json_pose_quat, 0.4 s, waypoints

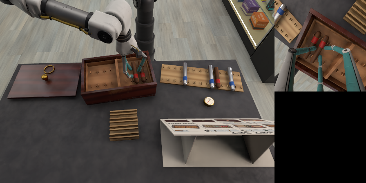R 348 -304 937, 6 13 -99, -39 -91 -14, 33, tips 0 -23 200, 20 12 200, -20 12 200. Base. Camera 775 -543 1541, -45 27 -85, 54 84 -2
{"arm": {"position": [0.348, -0.304, 0.937], "rotation": [0.068, -0.977, 0.200, -0.018], "gripper": 0.033, "thumb": [0.000, -0.023, 0.200], "index": [0.020, 0.012, 0.200], "middle": [-0.020, 0.012, 0.200]}, "base": [0.000, 0.000, 0.000]}

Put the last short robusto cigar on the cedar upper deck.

{"arm": {"position": [0.366, -0.275, 0.999], "rotation": [0.056, -0.973, 0.224, -0.016], "gripper": 0.034}}
